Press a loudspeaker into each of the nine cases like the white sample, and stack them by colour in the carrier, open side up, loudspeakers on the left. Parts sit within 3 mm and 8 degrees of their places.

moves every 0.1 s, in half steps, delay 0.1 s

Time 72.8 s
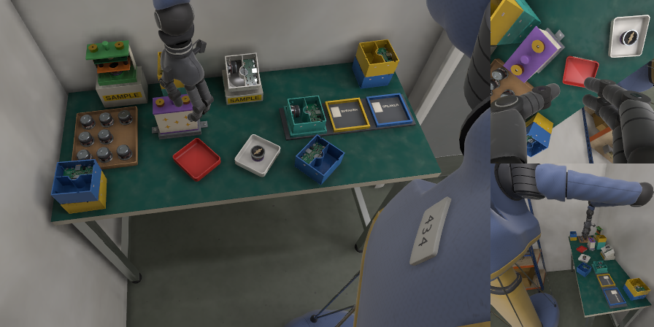C559 R454693411496600494580499439036t500469676i515527678m485528677e555582461

R379522515506498499500e389512474
R379530515506496499500e388510468
R381536515m500501500e387498463
R383542516504498501500e391502458
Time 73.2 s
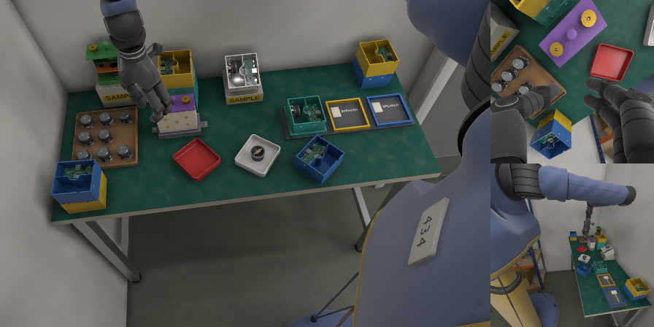C559 R427699414499600496581499441040t500468677i515530678m485530678e530585454

R387550517506498501500
R389556517506496499500
R393560516
R405562512504498501500
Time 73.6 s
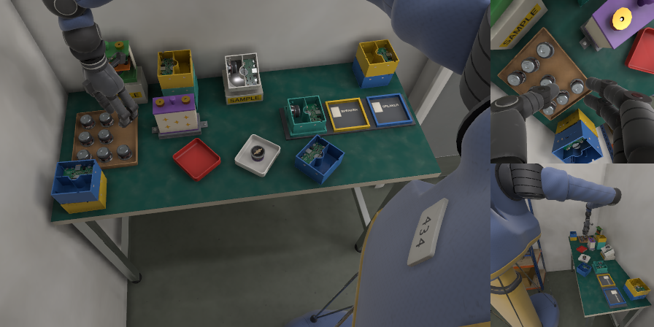C559 R403710417501600498582498443040t500468677i515530678m485530678e506588444

R421564512
R447558508506498501500
R468546505
R487530503
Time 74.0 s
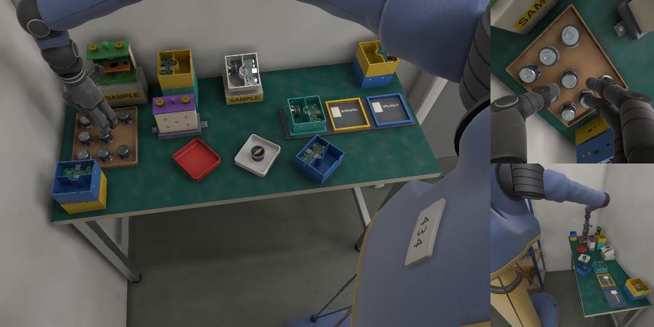C559 R387722419501600499583498444040t500468677i515530678m485530678e489595431

R500520502
hold
hold
hold
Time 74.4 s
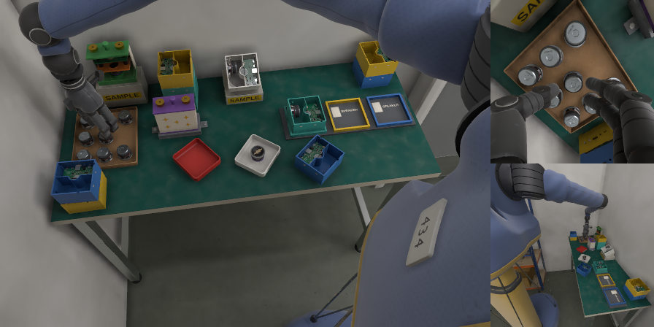C559 R386726420500600500583500444040t500468677i515530678m485530678e487598428

hold
R501506496
R501516496
R501528496
R500532498
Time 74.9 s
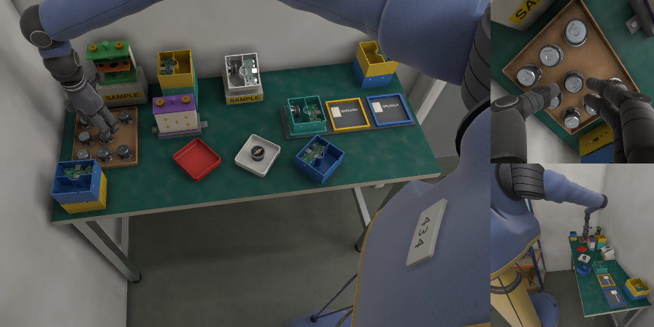C559 R386728420500600500583500444040t500468677i515530678m485530678e486599428

R501528496
R503518497500500502500
R502506499
hold
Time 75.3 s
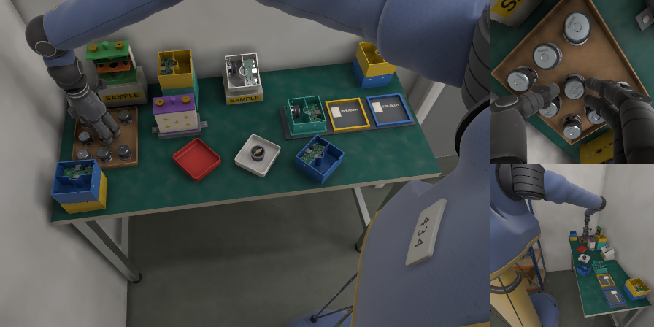C559 R386735419500600500583500444040t500468677i515530678m485530678e485602426

hold
hold
Rt500505500i500495500m500495500
hold
Rt500505500i500494500m500495500
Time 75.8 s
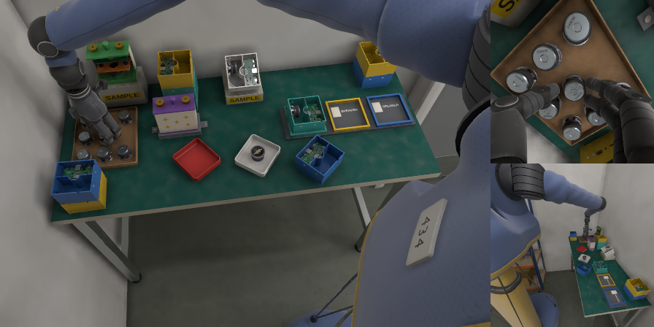C559 R386735420500600500583500444039t500469677i515529678m485530678e486603426

Rt500505500i500494500m500495500
Rt500501500i500500499m500495500
Rt500503499i500497499m500498499
Rt500507497i500494498m500496498
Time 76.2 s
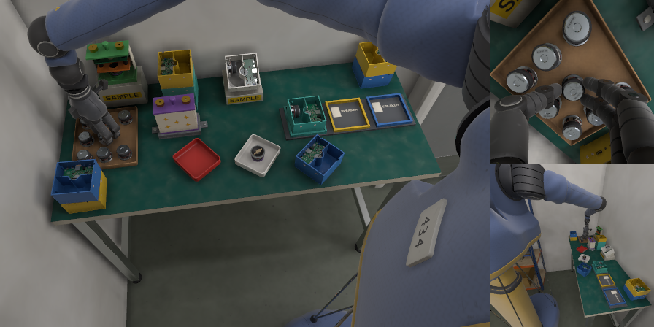C559 R386735420500600500583500444031t500472677i515526678m485524679e486603426

Rt500508497
R503492497
R503482497i500494498m500495498e493490496
R511468488500490500500
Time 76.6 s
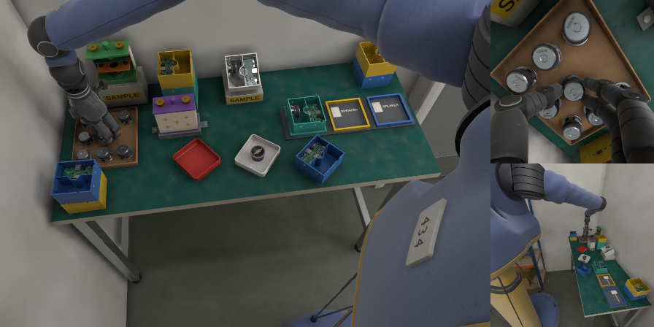C559 R386735420500600500583500444029t500474676i515526678m485525678e486603426

R522454474500476500500m500495499
R543450457500458500500
R562450439500438498500t500508498i500493498
R578460422500422498500t500509497i500492498m500494498
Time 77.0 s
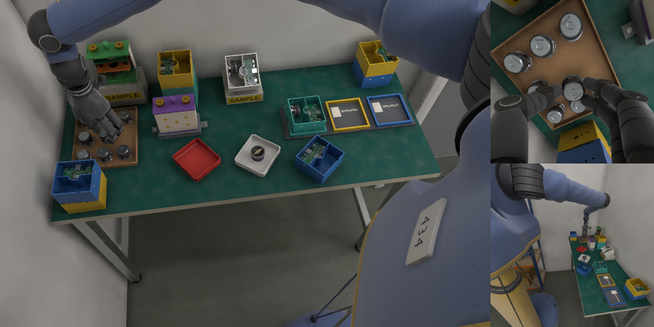C559 R392726414499600500593501464029t500473676i515525678m485525678e490596431

R587476412500410498500t500510497m500493498
R591494409499406498500
R592508407499406498500
R584524413499412498500e514496510
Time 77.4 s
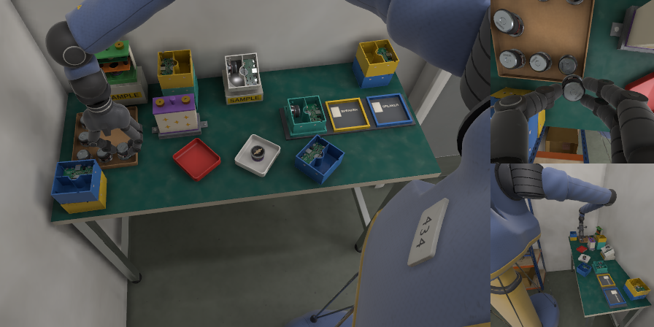C559 R411722396499600500596500527029t500474676i515525678m485524678e498590439

R573538425499424498500e502504500
R554546445499444498500
R535548465500466498500
R517538481500482500500
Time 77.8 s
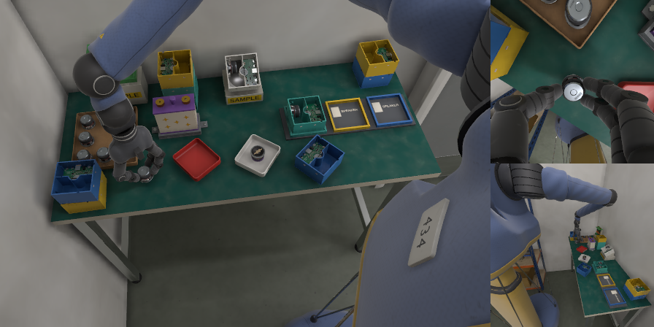C559 R424731383500600500572500570029t500474676i515525678m485524678e500590440

R508524492t500508498m500494498
R505512497t500507498i500493498
Ri500494498m500495498
Rm500495499
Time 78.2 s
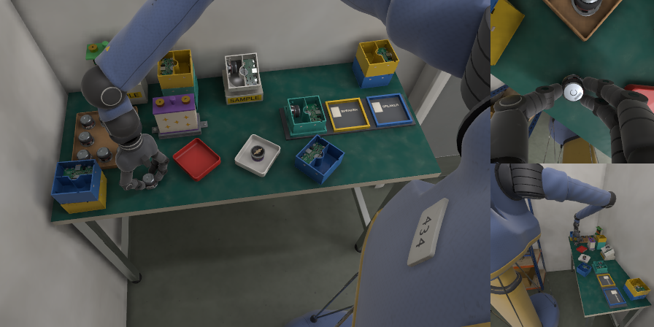C559 R426736381500600500568500573029t500474676i515525678m485524678e499593439

R500498498t500508498i500493499m500494499
Rt500509497i500492498
Rt500504499i500496499m500497499
Rt500499500i500500499m500500499
R500496498t500498500i500502500m500502500
Rt500497500i500503500m500503500
R500490498t500496500i500504500m500504500
R501484496500502500500t500494500i500507500m500507500
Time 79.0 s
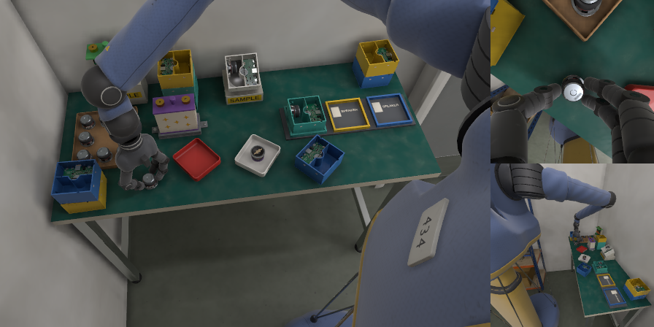C559 R426736381500600500568500573034t500471676i515528678m485527678e499593439

R501474496501508502500t500495500
R503464495503518507500
R503460495503534513500t500498500m500502500
R504462493504552519500
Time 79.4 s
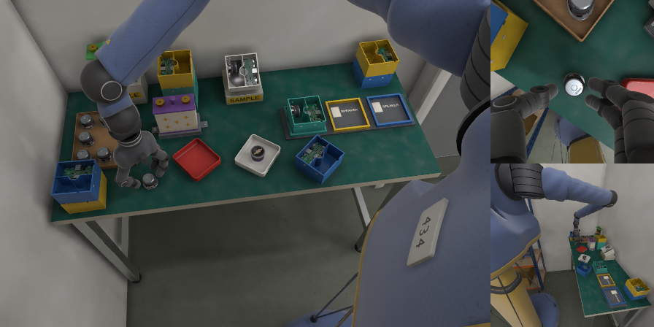C559 R426730381497600501575502566046t500465677i515534678m485533678e501591440

R504470491502564525500
R502478490499572531500e544514521
R502482490494576534500e547518519
R502486490492578535500e547524519
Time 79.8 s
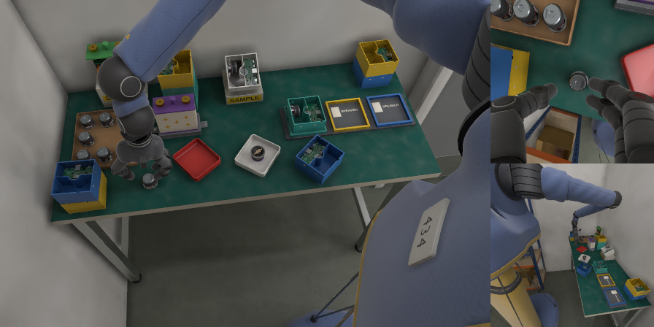C559 R425725380480598507595518525047t500464677i515534678m485534678e509593444

R503490488489576538500e548534515
R502490490485574540500e552534516
R504492491480572541500e554536515
R504496491476570542500e557540511
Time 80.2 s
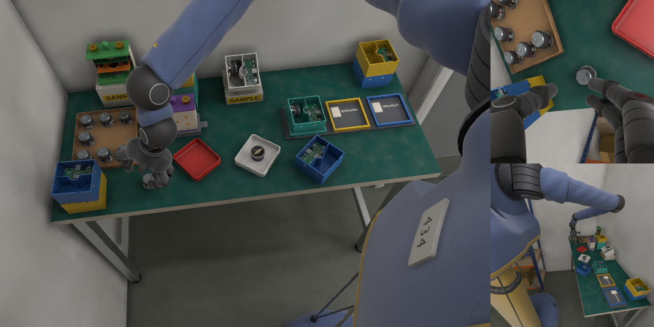C559 R425723379461591515585542469047t500464677i515534678m485534678e518598448

R505500489473568543500e561544512
R503500488471566545500e563546511
R504504491471558543500e561540510
R502504490472546539500
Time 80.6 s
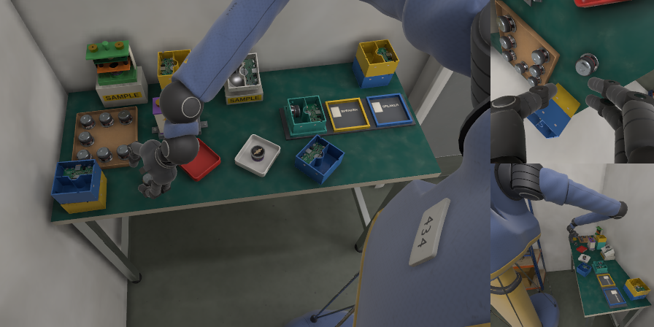C559 R425723377444580522544551426047t500464677i515534678m485534678e529607449

R502504492473540535500
R501504494474536533500
R501506494474532533500
R501506494476530531500
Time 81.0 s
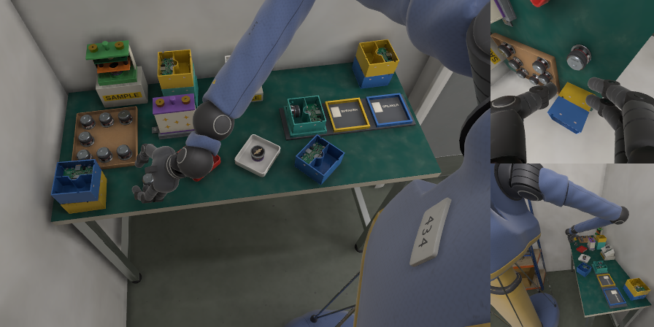C559 R425724376434570526508541409047t500464677i515534678m485534678e537614450

R501506494476528531500
R500510492473528535500
R499510494471528536500
R499512494471528536500e483558469
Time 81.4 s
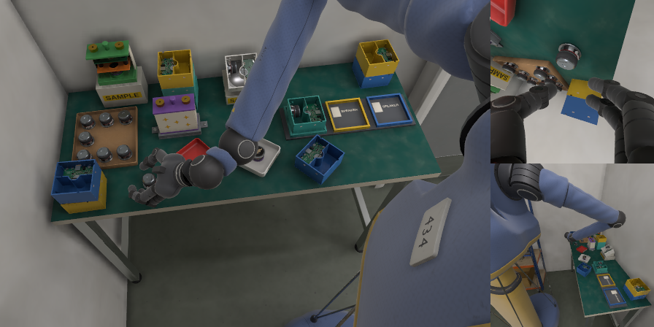C559 R425726375425560528480520404047t500464677i515534678m485534678e536621447

R499512494468528538500e485562466
R500512492466528539500e490568463
R501510494474522533500
R499506494484514523500
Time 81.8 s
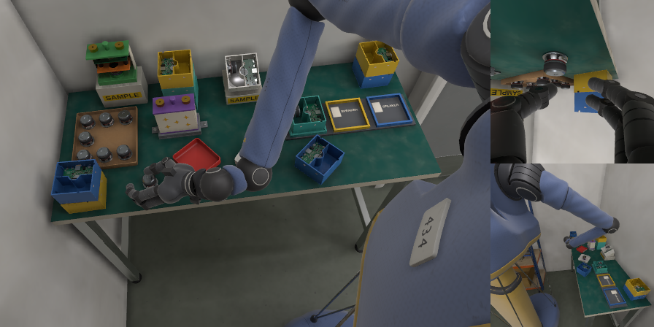C559 R425729374418548531459489409047t500464677i515534678m485534678e534633441

R499502496493506513500
hold
hold
hold
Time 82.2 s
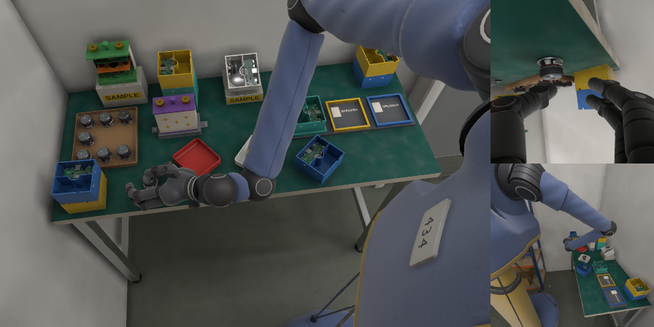C559 R424729374416544532457481412047t500464677i515534678m485534678e534639438

Rt500486501i500496501m500494500
Rt500487501i500490497
Rt500487501i500490498m500494501
Rt500487500i500490497m500497500
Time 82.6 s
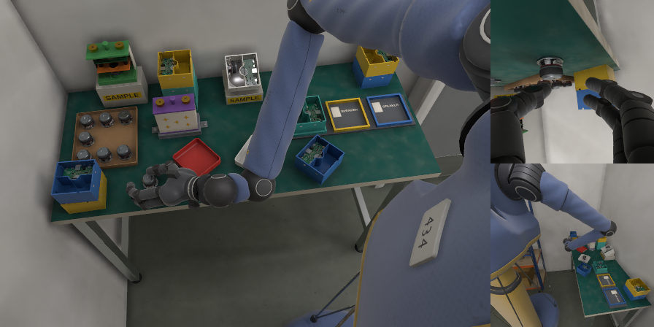C559 R424729374416544532457481412053t500453678i515528677m485529678e534639437

Rt500487500i500490497
Rt500488499i500490497
Ri500491497
Ri500492497
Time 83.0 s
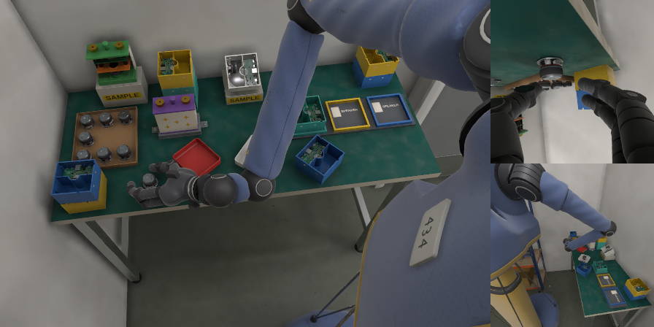C559 R424729374416544532457481412061t500438677i515516674m485527678e534639437

Ri500492497
Ri500493498
Ri500494499
Ri500494499
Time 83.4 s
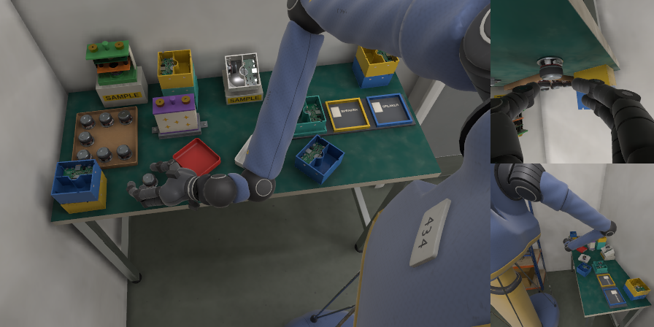C559 R424729374416544532457481412058t500437677i515507671m485527678e534639437

Ri500493498
R500502498i500493498
R500510498i500493497
R500520498
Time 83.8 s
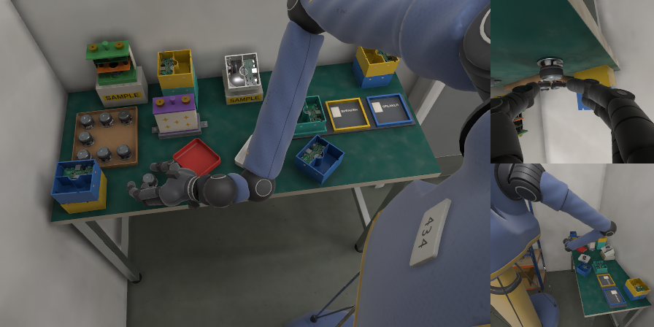C559 R424730374416544532457481412054t500437677i515499669m485527678e534639437

R500526500
R500522500i500499500
R500512498
R501504496
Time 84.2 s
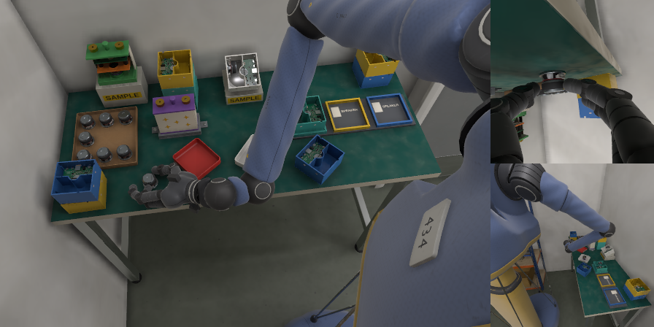C559 R424735375416543532457481412053t500437677i515496667m485527678e534641436

hold
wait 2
Rt500511500
hold
Rt500509500
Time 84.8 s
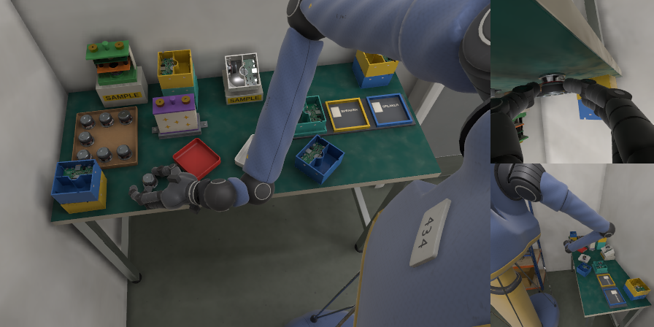C559 R424736375416544532457481412050t500439677i515496667m485527678e534642436

Rt500509499
Rt500511499i500498498
Rt500512499i500496497
Rt500512499i500494496
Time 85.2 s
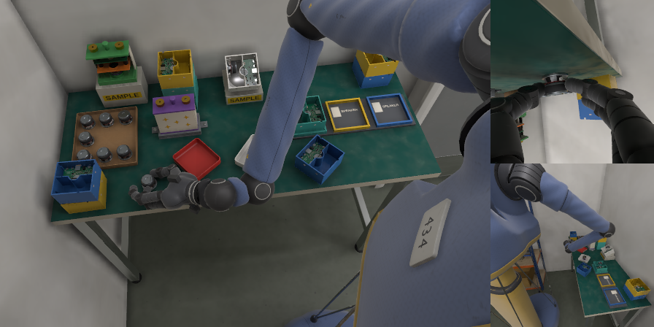C559 R424736375416544532457481412043t500447676i515499669m485527678e534642436

Ri500491495
Rt500509499
hold
hold
R502488499
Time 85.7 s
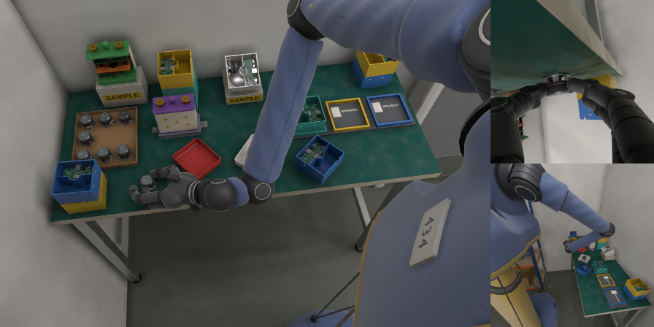C559 R424736375416544532457481412042t500450676i515501670m485527678e534642436

R505480497e500486508
R516468500497500497500e511470521
R531460501492500492500e530452538
R554456507485500486500e557428556
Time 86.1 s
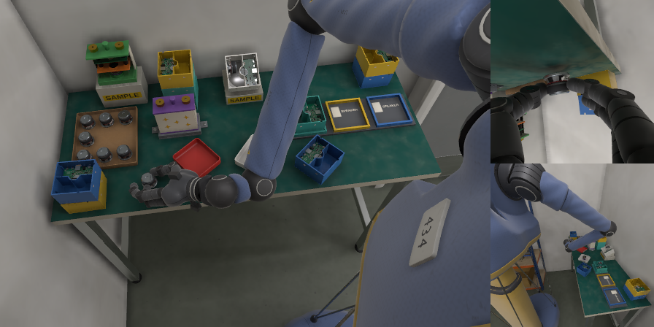C559 R426732375417546531457480412042t500450676i515501670m485527678e535639437

R572458507479498483500e579410566
R585460508476496480500e595392570
R590466509474496478500e604384566
R590468511473496475500e604382555
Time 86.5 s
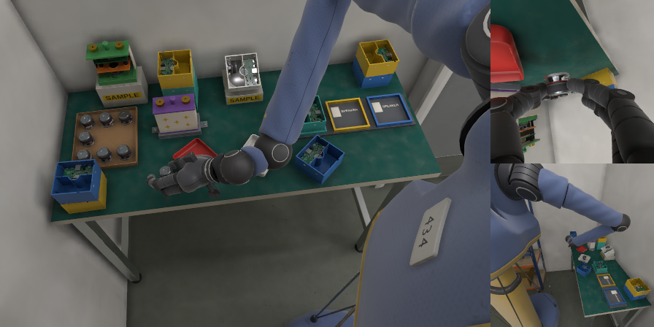C559 R441724377423560522455473415042t500450676i515501670m485527678e548623449

R588472509473496475500e602388545
R590474509471496475500e599394534
R598476511471496473500e601400526
R602476514470496470500e599406517
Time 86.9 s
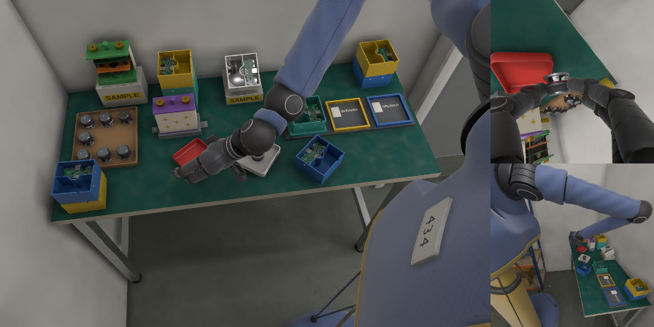C559 R460719379434575508451465420042t500450676i515501670m485527678e568602459

R604476514470498470500
R602480514470498468500
R602482514470498468500
R602486514470498468500
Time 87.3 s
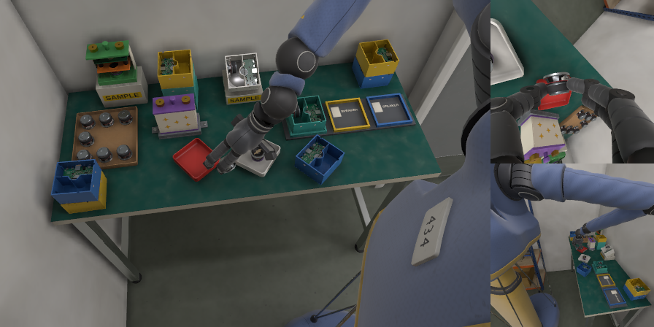C559 R481715382450586491444460427042t500450676i515501670m485527678e588585461

R602486514470498468500
R602490512470498468500
R602492512470498468500
R602494514470498468500
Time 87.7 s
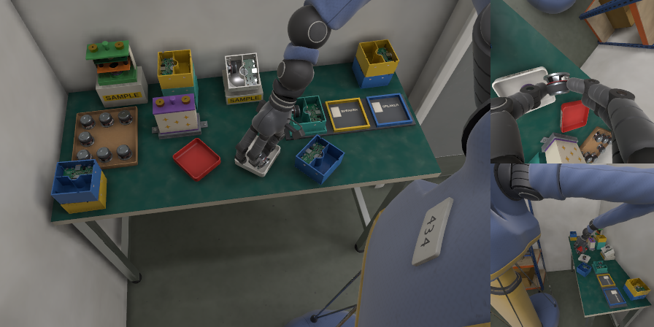C559 R503713385470591472436459435042t500450676i515501670m485527678e605576459

R601496516472498469500
R602498514472498469500
R602502514473498467500
R596506512474498469500
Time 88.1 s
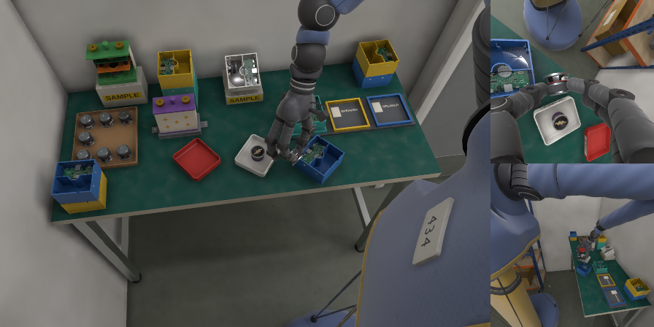C559 R525713388489588454428461442042t500450676i515501670m485527678e615570457

R582512509477498474500
R562518506482498479500
R540522503489498485500
R522520501
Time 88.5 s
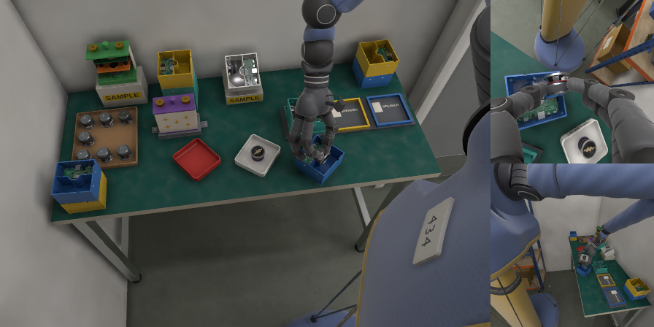C559 R540716390504581442422466447042t500450676i515501670m485527678e616569456

R511516498
R502508499
hold
hold
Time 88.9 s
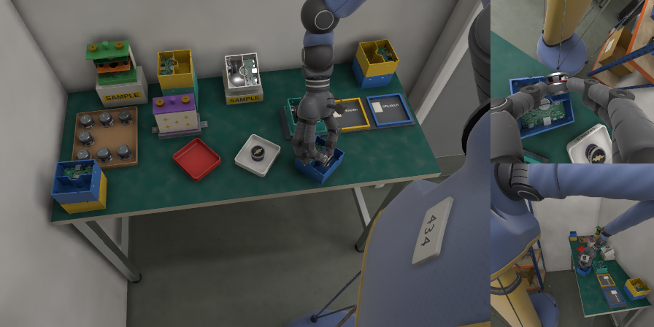C559 R542719390506580441422467447042t500450676i515501670m485527678e613571457

hold
R502500499498500500500
R505502497
R505508495498500500500
R505514495
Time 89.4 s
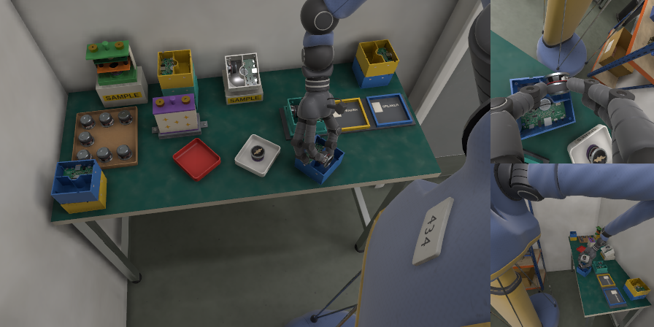C559 R542720390506580440422466447042t500450676i515501670m485527678e613571457

R508520494
R508520494
R505518495500500500500
R503516497
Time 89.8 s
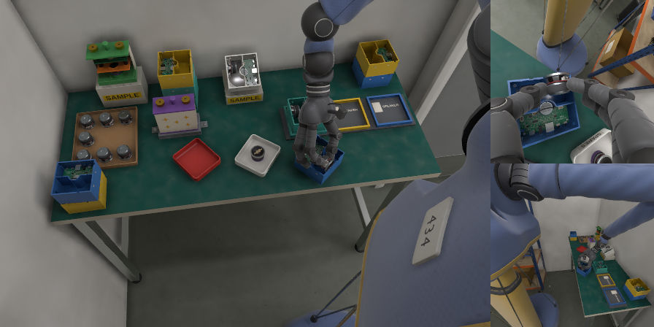C559 R543724389506579440422466448042t500450676i515501670m485527678e611573458

R503516497
R503516497
R503512497
R500508498
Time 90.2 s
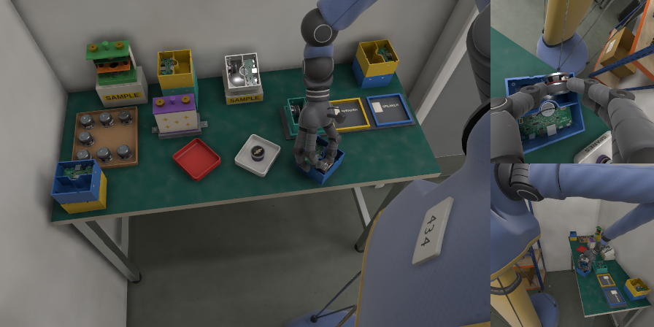C559 R544728389506579439422466448042t500450676i515501670m485527678e608575458

R500502498
hold
hold
Rt500487499i500499501
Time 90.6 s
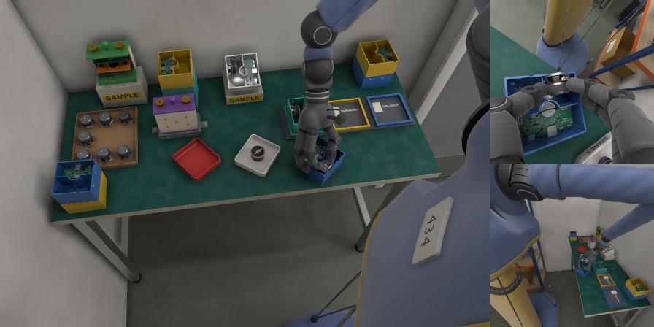C559 R544729389506579439422466448042t500450676i515501670m485527678e608576458

Ri500497500
Rt500487499i500496500
Rt500492500i500497501
Ri500499501
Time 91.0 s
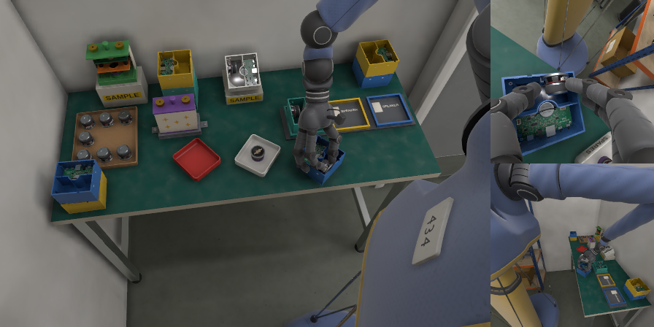C559 R544729389506579440422466448053t500438675i515498670m485527678e608576458

Rt500497501i500503503
Rt500499501i500507503
Rt500502501i500508503
Rt500505501i500505501
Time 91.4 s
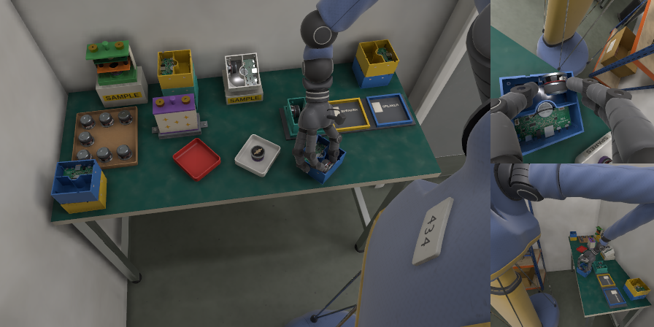C559 R544729389506579440422466448057t500434677i515501673m485527678e608576458

Rt500507501i500504500
Rt500506500
Rt500501499i500500499
Rt500498499i500497499
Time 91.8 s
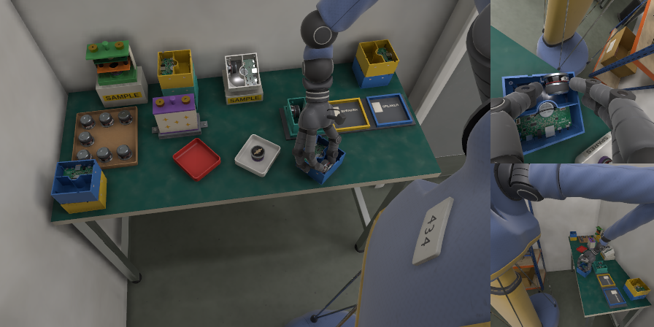C559 R544729389506579440422466448052t500441677i515505672m485527678e608576458

R500488498
R500476498t500498500i500498500
R502460499501494504500
R505450497502486511500
R509452498506472520500
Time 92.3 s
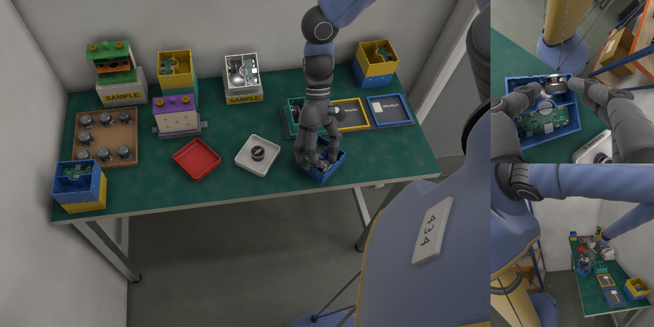C559 R544725389506580440423465446054t500438677i515502672m485527678e610573458

R512462503507458530500e538486488
R513478505509442539500
R515488506511428548500
R519494507513422548500
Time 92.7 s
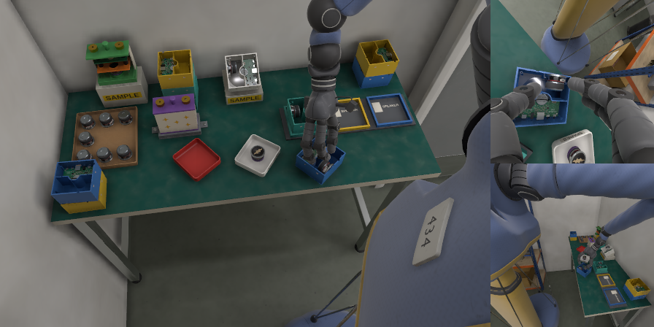C559 R545717390506584445450455426054t500438677i515502672m485527678e618569456

R517498506516420545500
R515498506517418543500
R517498506515416541500e520492492
R519496507514416536500e525494491
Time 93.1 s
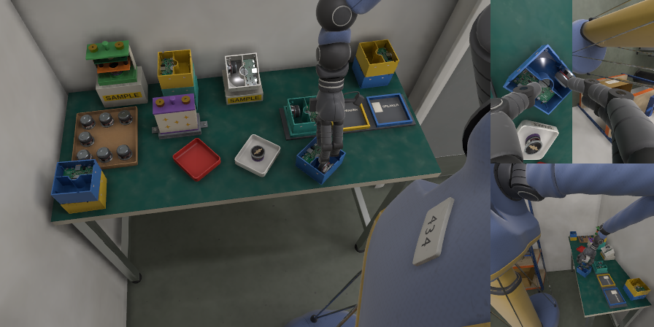C559 R549717393504590457515457411054t500438677i515502672m485527678e622566454

R517496506515416534500
R518498504515414532500
R517498506518412529500
R517498506516412526500
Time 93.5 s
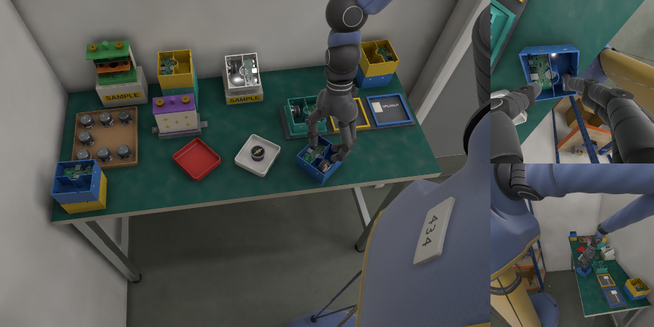C559 R552717395503595469573477436054t500438677i515502672m485527678e626564453

R517498506517412523500
R518498504518412521500e512494495
R518496504516410518500e514496493
R517498506517410514500e512498495
